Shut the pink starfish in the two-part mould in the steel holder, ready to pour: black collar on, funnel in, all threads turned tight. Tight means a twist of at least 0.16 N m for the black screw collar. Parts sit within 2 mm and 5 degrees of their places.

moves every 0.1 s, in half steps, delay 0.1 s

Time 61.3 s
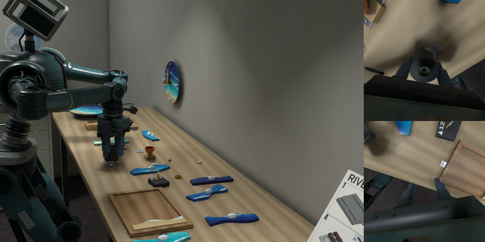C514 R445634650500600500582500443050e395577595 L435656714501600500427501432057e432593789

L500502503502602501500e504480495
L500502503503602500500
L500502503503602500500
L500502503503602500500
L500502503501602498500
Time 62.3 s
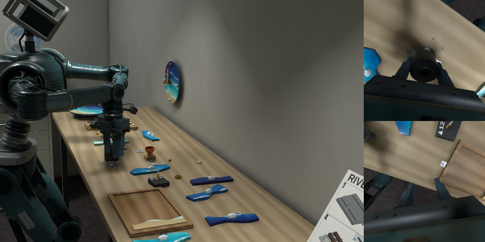C514 R445634650500600500582500443050e395577595 L435656714501600500460500592057e433587788

L500502503501602498500e501486498
L500502503501602498500
L500502503501602498500
L500502503501602498500
L500502503501602498500
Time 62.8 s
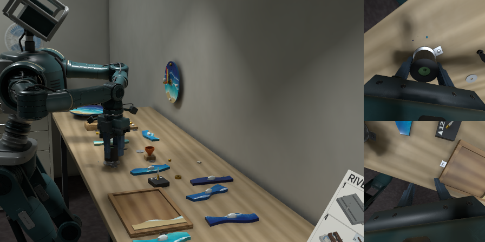C514 R445634650500600500582500443050e395577595 L435656714501600500552500585057e433585787

L500502503501594498500e501488496
L499502504501560498500
hold
hold
hold
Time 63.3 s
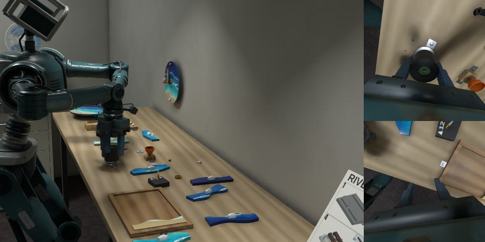C514 R445634650500600500582500443050e395577595 L435656714501600500585500553057e433583787

L500500503501500498510
L500500503501500498509
L500500503
hold
L500500500500476500500
L498500499500436500500
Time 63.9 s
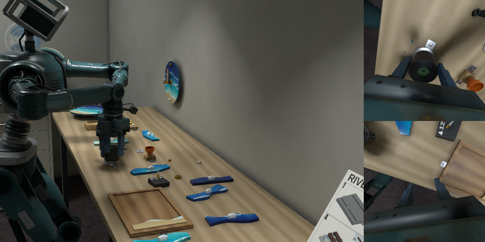C514 R445634650500600500582500443050e395577595 L435656714501600500584499555066e433583787

L500500500500408500500
L501500498500400500500
L501500498500398500500e500502500
L498500499500398500500
L500500500500398500500
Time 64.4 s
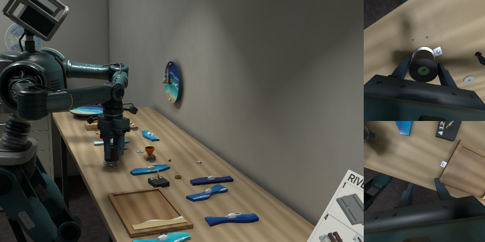C514 R445634650500600500582500443050e395577595 L436656714501600501512499599066e433585787

L500502500498398499500
L500500500498398499500
L500500500500398500500
L500500500500398500500e500504497
L500500500500400500500
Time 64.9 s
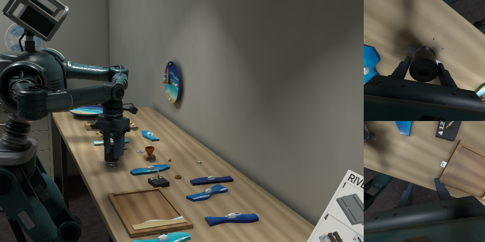C514 R445634650500600500582500443050e395577595 L435656714501600500426501567066e433588788

L500500500500400500500
L500500500500398500500
L500500500500396500500
L500500500500398500500e499508502
L500500500500398500500
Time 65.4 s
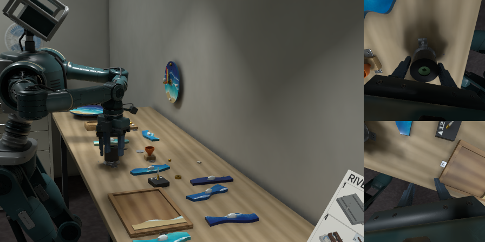C514 R445634650500600500582500443050e395577595 L435656714501600501402501478066e432591788

L500500500498398499500
L500500500498398499500
L500500500500398500500e498510499
L500500500500398500500
L500500500500398500500
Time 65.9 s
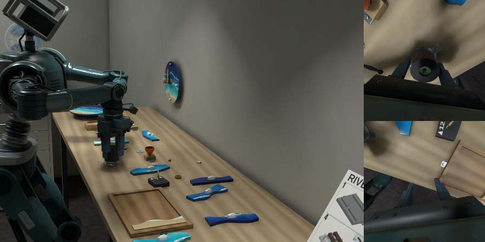C514 R445634650500600500582500443050e395577595 L435656714501600501462501408066e432595789

L500500500500398500500
L500500500498398499500
L500500500498422499500e497510503
L500500500500462500500
hold
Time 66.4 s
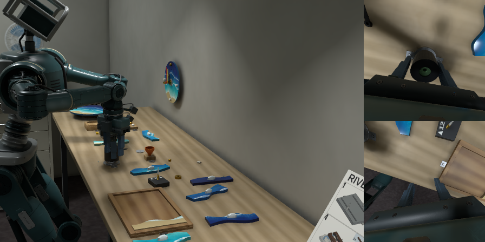C514 R445634650500600500582500443050e395577595 L435656714501600501542500409066e431598789

hold
L498500499499502502488
hold
L500500500500500500500
hold
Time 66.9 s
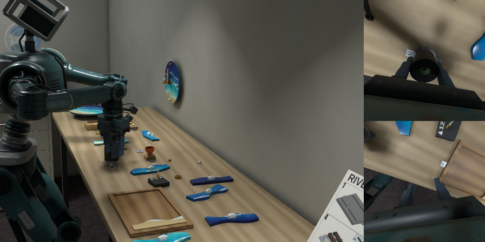C514 R445634650500600500582500443050e395577595 L435656714501600500543500410057e431598789

L502500501500522500500
L502500501500562500496
L500500503501592498500
L500500503501600498500e504480498
L500500503500602500500
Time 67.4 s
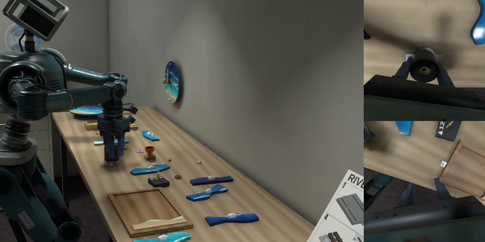C514 R445634650500600500582500443050e395577595 L435656714501600500495500400057e431596789

L500500503500602500500
L500500503501600498500
L500500503501600498500e504480498
L500500503501602498500
L500500503501602498500
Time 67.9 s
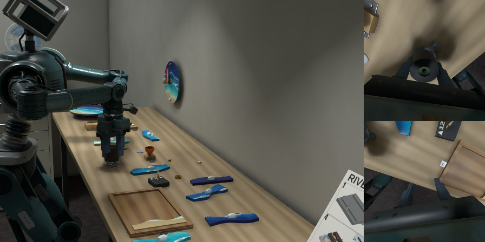C514 R445634650500600500582500443050e395577595 L435656714501600500416501446057e432592789

L500500503501600498500
L500500503501600498500
L500500503501602498500e503482497
L500500503501602498500
L500500503501600498500
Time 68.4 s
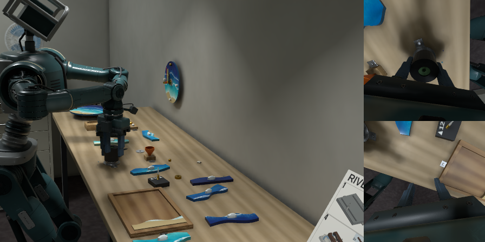C514 R445634650500600500582500443050e395577595 L435656714501600500407501537057e433588788

L500500503501600498500
L500500503501600498500
L500500503501600498500e502486501
L500500503501602498500
L500500503501602498500
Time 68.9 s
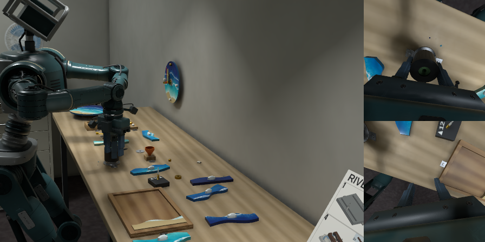C514 R445634650500600500582500443050e395577595 L435656714501600500475500597057e433586788

L500500503500600500500e501486498
L500500503500602500500
L500500503500592500500
L500500503500572500500
L500500503500560500500
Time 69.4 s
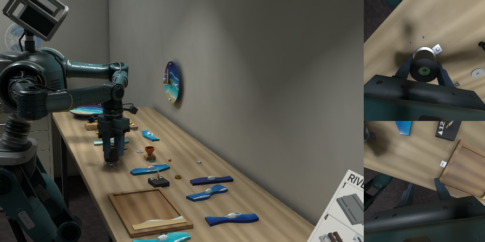C514 R445634650500600500582500443050e395577595 L435656714501600500560500580057e433584787

L500500503500558500500
L500500503500546500500
hold
hold
hold
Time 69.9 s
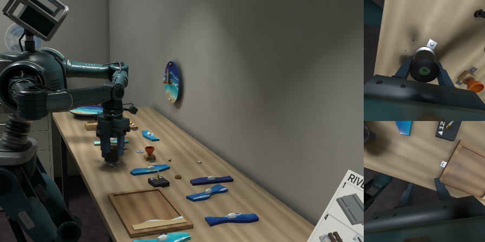C514 R445634650500600500582500443050e395577595 L435656714501600500583499555057e433584787

L500502503500504500511
hold
hold
hold
hold
hold
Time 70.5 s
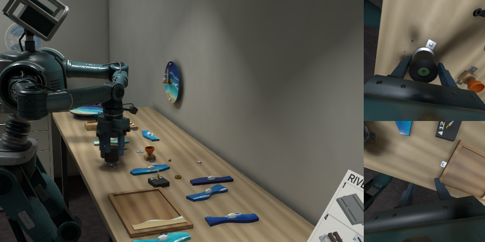C514 R445634650500600500582500443050e395577595 L435656714501600500584499554068e433584787

L500484500
R500500503500500500510 L500466500
R504502514 L502440501e502462504
R511502532 L501422506e498448512
R521506560 L497416526500496500500
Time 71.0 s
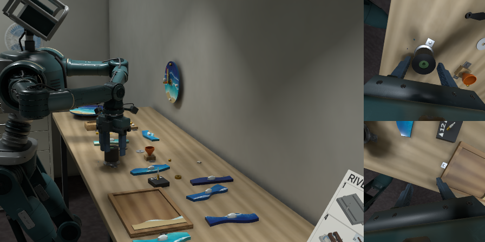C514 R446634654500600500582500443060e398577596 L435644715501600500584499554068e433577789

R529508582 L491426549500490500500
R533508596 L490452574500484500500
R535508600 L487480592502482501500
R534508602 L485494598502480501500
R534508602e576494578 L484498600500480503500
